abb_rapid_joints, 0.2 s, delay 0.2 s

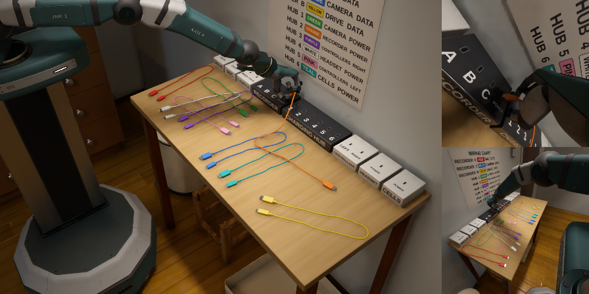R joints -64 85 41 7 -29, 417 711 49, 36 7 -93, 6 99 10, 1, tips 18 36 106, 19 58 107, 6 45 63. Torso joints 699. Base. Camera 1234 -83 897, -62 39 -68, 57 82 -5
MoveAbsJ [-63.6,85.0,41.0,7.0,-28.9], vmax, fine, tool0;
g_MoveTo 0.8;
Set_thumb [17.8,35.8,106.1];
Set_index [18.7,58.3,107.4];
Set_middle [6.2,44.8,63.0];
Set_torso [698.7];
Set_base [0.0,0.0,0.0];

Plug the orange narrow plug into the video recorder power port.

MoveAbsJ [-64.0,84.3,42.8,5.8,-29.3], vmax, fine, tool0;
g_MoveTo 0.1;
Set_thumb [19.8,51.1,96.8];
Set_index [21.4,43.5,98.8];
Set_middle [6.2,44.7,63.0];
